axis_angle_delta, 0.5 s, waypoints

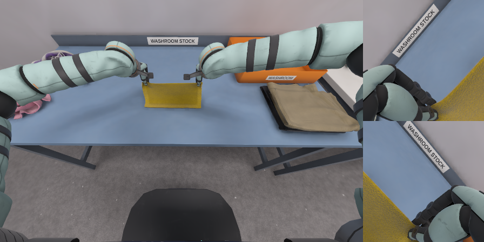R 613 -74 906, 9 0 -100, 100 4 9, 0, tips 14 29 105, 18 42 106, 4 43 105. L 618 158 907, 9 -1 -100, -100 4 -9, 0, tips 11 -29 105, 18 -42 105, 2 -43 106. Base. Head 0 46. Camera 184 1 1274, 52 0 -85, 0 -100 0

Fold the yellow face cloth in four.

right position: 1.7 -1.9 2.5; rotation: 0.06 -0.91 0.40 6.2; gripper: 0.0; thumb: 0.4 3.9 -2.3; index: -0.3 -2.6 -1.6; middle: 0.1 -1.4 -0.8
left position: 1.4 -2.0 2.6; rotation: -0.07 -0.89 -0.45 6.3; gripper: 0.0; thumb: 0.7 -4.2 -2.6; index: -0.4 2.7 -1.7; middle: 0.2 1.5 -0.9
base: 0.0 0.0 0.0
